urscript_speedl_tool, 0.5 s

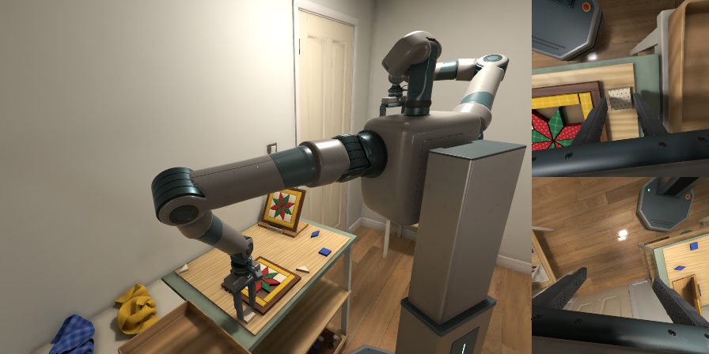R 630 231 1313, 0 100 0, -92 0 -39, 128. L -111 719 699, 0 100 0, -64 0 -77, 51. Base. Camera 763, -2 32 95, 100 6 0

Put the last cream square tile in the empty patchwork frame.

speedl(in_tool([0.000, 0.000, 0.000, 0.00, 0.00, 0.00]), a=5) # right
rq_move(0) # right
speedl(in_tool([-0.001, 0.001, 0.017, 0.00, 0.00, 0.00]), a=5) # left
rq_move(154) # left
set_base([0.000, 0.000, 0.000])
